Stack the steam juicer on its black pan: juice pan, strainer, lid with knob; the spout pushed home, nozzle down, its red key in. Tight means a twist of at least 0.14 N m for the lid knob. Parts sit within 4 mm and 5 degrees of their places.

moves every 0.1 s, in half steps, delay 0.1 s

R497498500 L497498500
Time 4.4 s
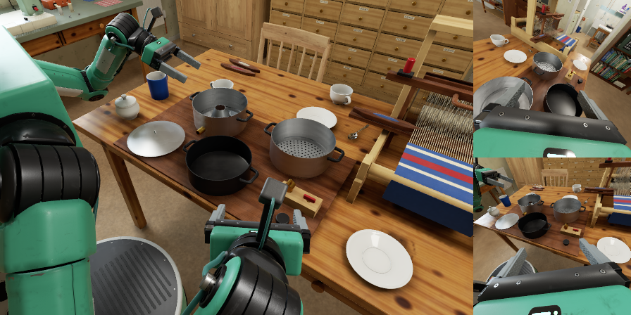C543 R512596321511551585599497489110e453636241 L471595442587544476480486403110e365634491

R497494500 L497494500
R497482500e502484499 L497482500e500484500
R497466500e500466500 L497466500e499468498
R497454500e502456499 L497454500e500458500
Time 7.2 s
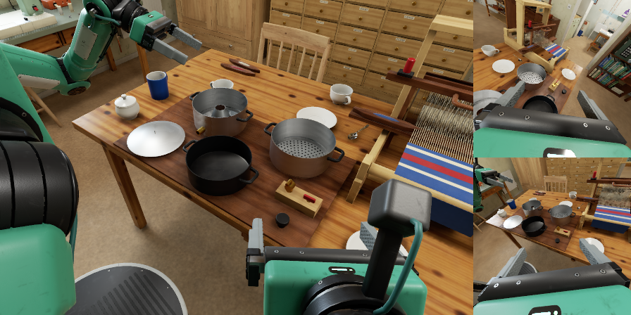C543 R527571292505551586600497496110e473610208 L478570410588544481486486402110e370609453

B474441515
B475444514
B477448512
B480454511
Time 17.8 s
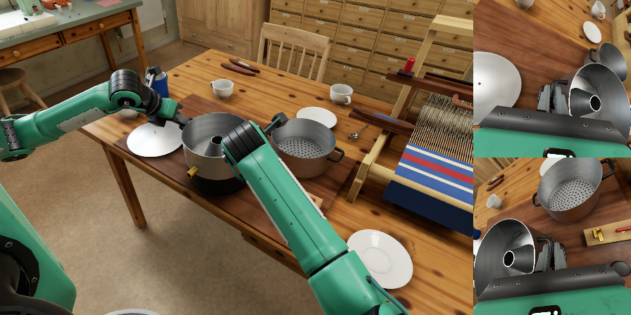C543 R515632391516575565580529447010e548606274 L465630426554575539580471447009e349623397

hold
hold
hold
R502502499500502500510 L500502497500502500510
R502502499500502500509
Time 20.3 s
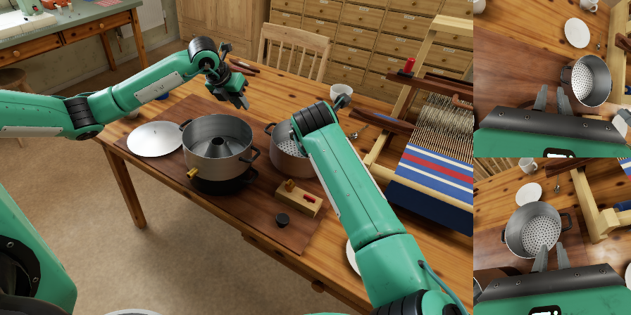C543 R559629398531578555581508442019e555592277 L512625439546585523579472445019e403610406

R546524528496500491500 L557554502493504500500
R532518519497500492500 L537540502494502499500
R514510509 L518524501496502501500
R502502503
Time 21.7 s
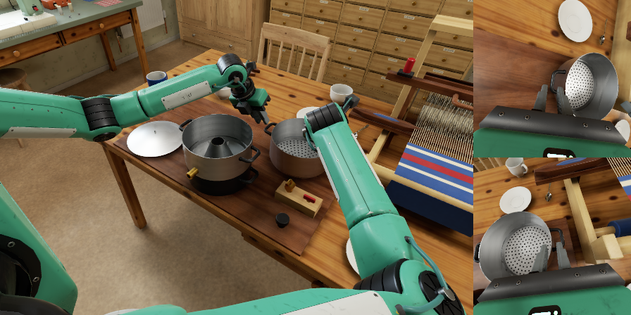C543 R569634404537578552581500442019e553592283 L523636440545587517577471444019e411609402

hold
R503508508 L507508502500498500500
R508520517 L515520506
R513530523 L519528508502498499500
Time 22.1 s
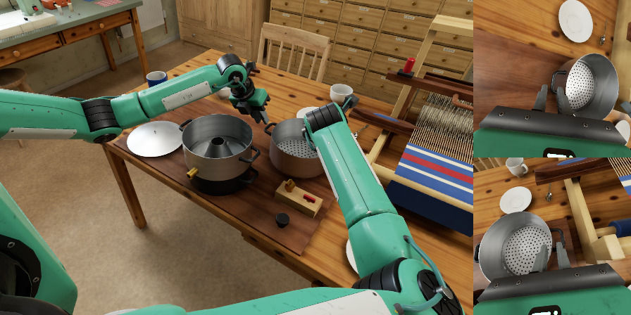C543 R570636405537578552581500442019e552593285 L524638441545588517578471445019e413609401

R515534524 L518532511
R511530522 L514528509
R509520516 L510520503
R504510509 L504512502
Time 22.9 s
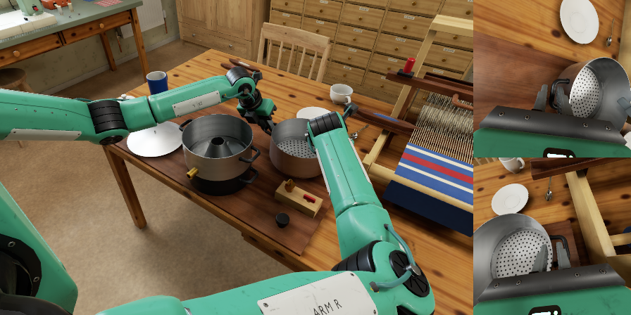C543 R574645411537578551581500442019e548595290 L529646443546587518578471445019e417609399

hold
hold
hold
L497500500
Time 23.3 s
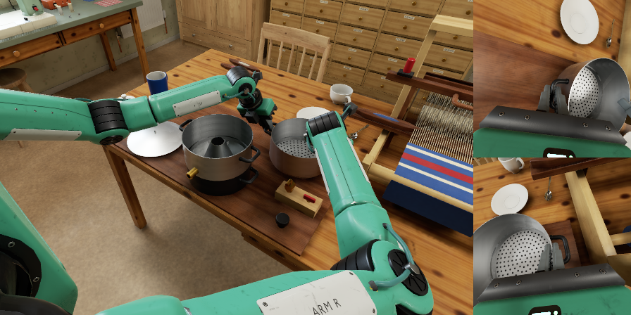C543 R573645411538578550581499441004e548595291 L529646443545587518579470446009e417609399

hold
R499496498501496502500
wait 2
R499476498 L497480500
R499454498 L497456500
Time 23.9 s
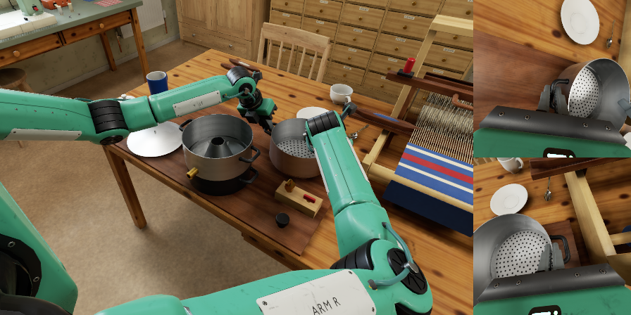C543 R574644411538578550581499441004e548594291 L529645443545587518579471446009e417608400

R498424497 L494426499
R494406495 L490410497
R485394494e520454500 L485398496
R476396491 L475400494
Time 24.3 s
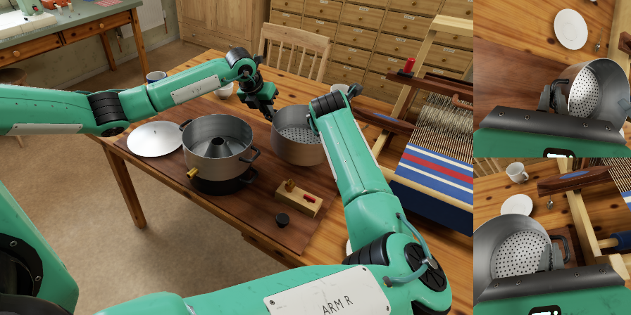C543 R572626411538578550580499441004e552587290 L528627443545587518579471446009e417603404

R462400489 L461402492e486482521
R447410483 L445412487e476492521
R430424478 L428426482e459502521
R418440474 L416442478
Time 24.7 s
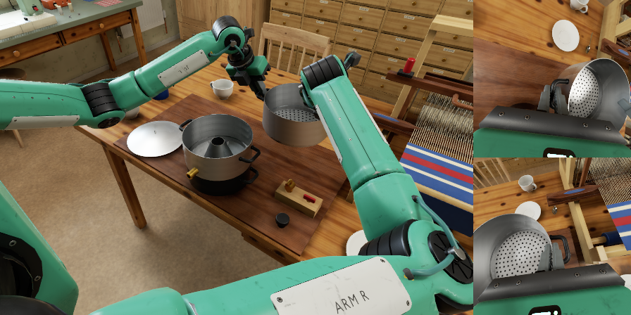C543 R562608408538578550580499440004e555581290 L517609440545587519579471446009e411602408

R409458473 L406460476
R404472473 L401474475
R400486471 L399488473501504502500
R399494469 L399496473
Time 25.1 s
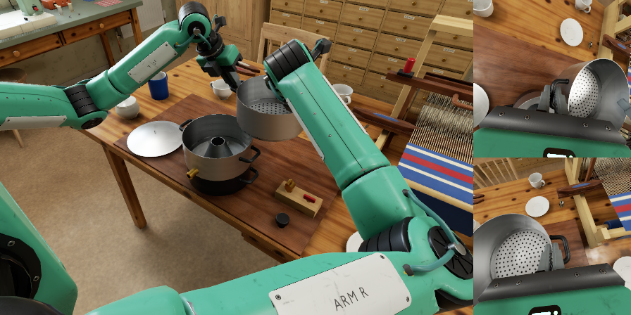C543 R541602403538577550580500440004e554581291 L497603435546587518579470446009e395606411

R400498468 L398500472e402508514
R399500469 L397500473e397500513
R403500471498494501500 L399500473
R412500474 L409502476
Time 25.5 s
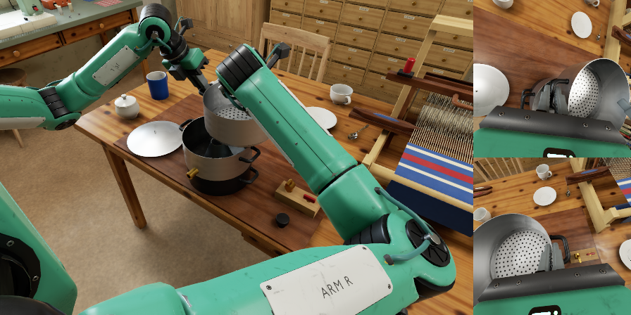C543 R520602397538577551580499440004e550584296 L476604429546587518579470446009e374608413

R435500477 L431500482
R457500483e497494510 L455500487
R479498489e505484504 L477498493
hold
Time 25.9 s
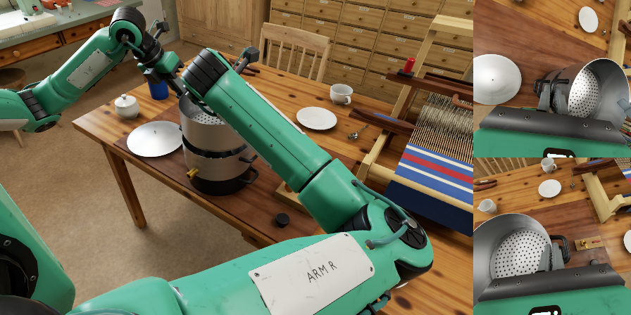C543 R510603395538578550580499440004e548583300 L466604426545587518579470446009e364609412

hold
hold
hold
R498504497 L495506494
R496514498500494500500 L496514491503500500500
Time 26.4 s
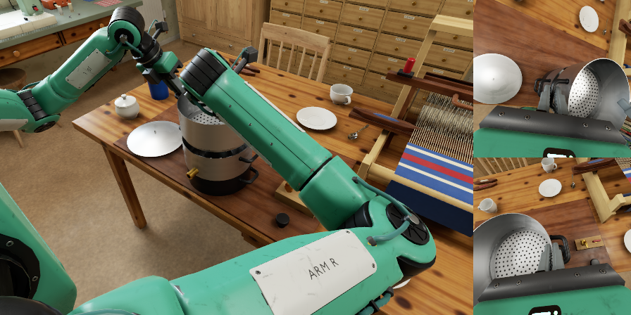C543 R509603395538578550580499440004e548583300 L465604426545587518579470446009e364609412

R496518498 L497520492
R498520497 L498520494
R498520497 L499520496
R499516498 L502516496
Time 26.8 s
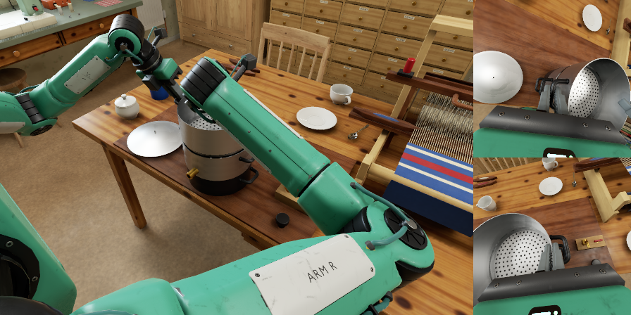C543 R509608395538577551581499442004e548586298 L465609425544588519580471447009e362611410

R499508498 L502508496
hold
R498500497501496502500 L502500496502504499500
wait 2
R499500498501496502515 L500500497502504499510
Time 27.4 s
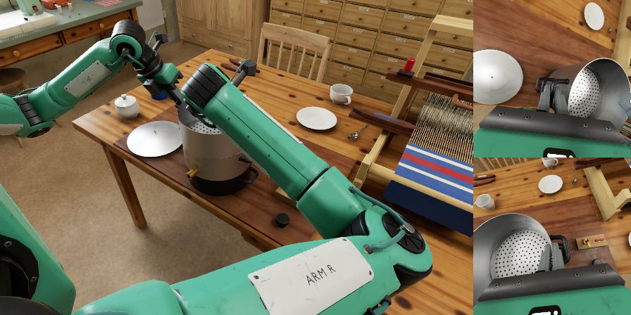C543 R509609394538578551581499442004e548586298 L465611425545588519580471447009e361612410

hold
L500498497
hold
R499498496 L498494497
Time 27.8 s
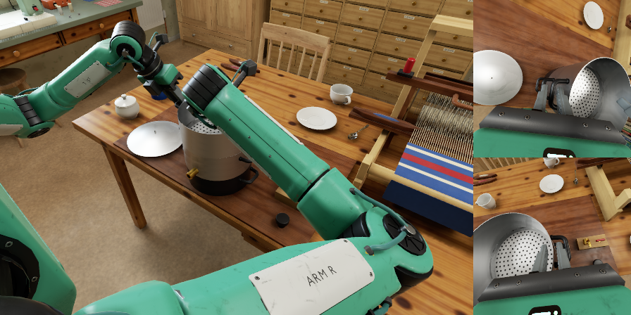C543 R509609395536578552582500443019e548587298 L465611425545587518579471446019e361612410

R496490491 L491480494
R491480484 L484464489
R486468478 L481452485500500503500
R485462474e511468504 L484448479499498506500e503452533
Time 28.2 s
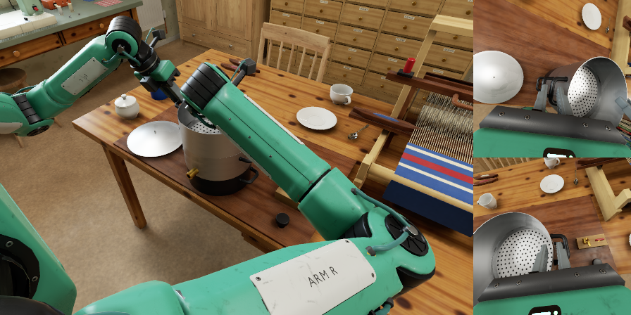C543 R508607393536578552582500443019e549585298 L463606424545587518579471446019e361609411

R491466474e518454501 L506450468500496513500e526430548
R500474477e517466492 L529456458500494523500e567422552
R519484478 L551460449500494530500e601412551
R537490477 L562462440500492533500e623402543
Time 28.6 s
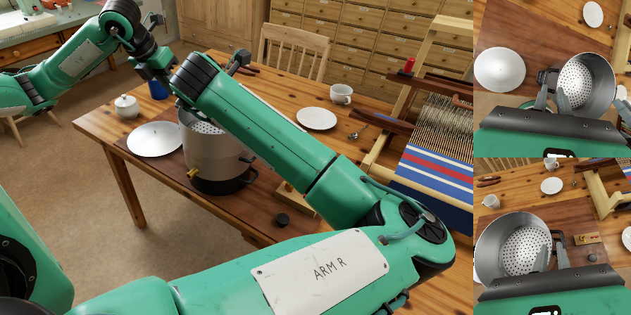C543 R506600388536577552582500443019e552578296 L465596417533592520584481448019e373592422

R552494473500498500500 L566464435499490536500e630396529
R563498470 L566466435499492536500e628392513
R569500472 L567470436499492536500e621384501
R571502474500498500500 L566476438498490534539e618380486
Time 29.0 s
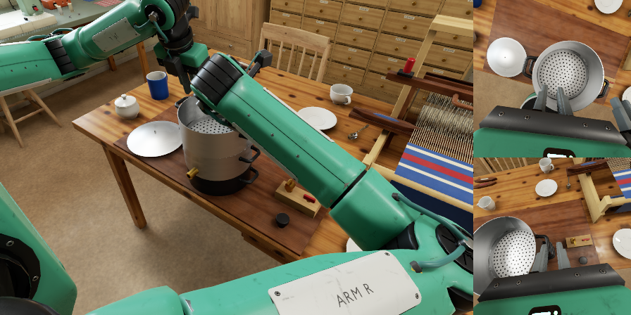C543 R519600382536578552583500444019e558577283 L480589403506598521589504454019e401568426

R571504474 L567482436497490535500e617392469
R569506475500498500513 L568488434495490534500e618406453
R571506478 L571498431496490531500
R571506478 L572508433495490529500e610440427
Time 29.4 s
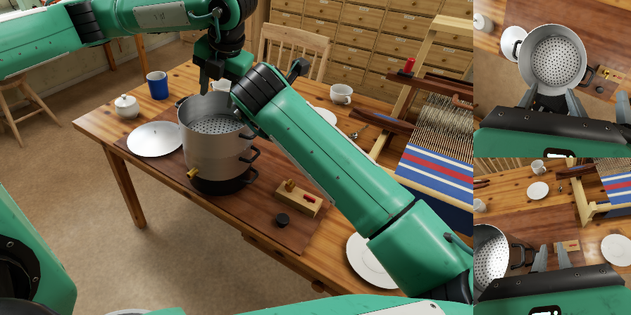C543 R535601377535578552583500445032e563576269 L495586389478596519588528461058e426548416

R570510480 L569528435493492523500e596450425
R570510480500498500500 L564542439494492515500e583462424
R568510481 L558560444492492506500e566476432
R565504486500498500500 L553578447493494498500e557492439
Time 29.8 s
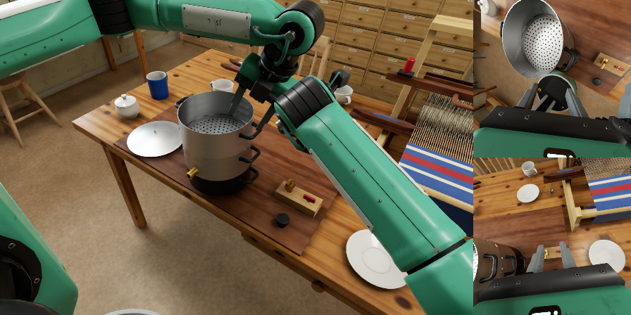C543 R552605372534578553584500446032e565575255 L510593376462592512585539466058e444538400

R562500488 L546594458494498492500e546526455
R560500490497500500500 L538604464496500488500
R562506488496500501500 L534610469499502486500
R569516485496500501500e500498490 L532604473497502480500e513574488
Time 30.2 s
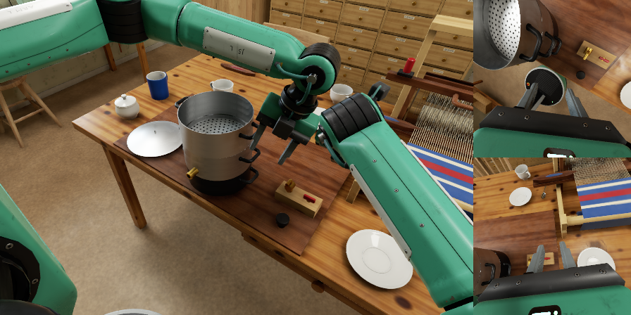C543 R567607369533577554585500448032e565574247 L521613367472596505590528466058e450546394

R570516482e500496477 L532600476496500475500e503574500
R567514482500498500500 L530598480495500471500
R558510484 L527594482497502472500
R548508487 L521586484496502475500
